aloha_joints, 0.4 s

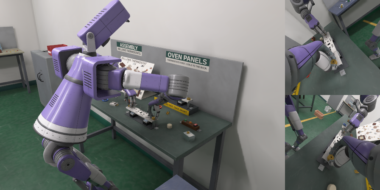R joints 110 55 -112 107 116 -44 -64, 406 -134 872, -1 -1 -100, -12 99 -1, 17, tips 13 31 124, 23 63 125, 6 62 124, -10 42 56. L joints 115 53 -120 112 108 -32 -46, 404 111 869, 0 1 -100, -4 100 1, 16, tips 16 -31 124, 24 -63 125, 6 -63 124, -10 -42 56. Torso joints 446. Base. Camera -408 -996 1493, 60 71 -37, 77 -64 0
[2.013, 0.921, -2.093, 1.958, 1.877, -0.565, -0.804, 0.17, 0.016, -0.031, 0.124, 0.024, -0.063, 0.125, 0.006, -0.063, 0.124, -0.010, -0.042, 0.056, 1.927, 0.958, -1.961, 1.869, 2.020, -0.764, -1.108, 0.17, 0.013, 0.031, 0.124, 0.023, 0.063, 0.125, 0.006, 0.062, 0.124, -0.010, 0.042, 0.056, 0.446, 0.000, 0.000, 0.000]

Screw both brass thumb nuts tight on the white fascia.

[1.898, 0.809, -1.913, 1.747, 2.118, -0.964, -1.411, 0.02, 0.015, -0.045, 0.120, 0.023, -0.055, 0.123, 0.006, -0.058, 0.122, -0.010, -0.043, 0.056, 2.042, 1.039, -2.147, 2.089, 1.406, -0.458, -0.146, 0.02, 0.016, 0.046, 0.119, 0.022, 0.057, 0.123, 0.006, 0.058, 0.123, -0.010, 0.043, 0.056, 0.446, 0.000, 0.000, 0.000]
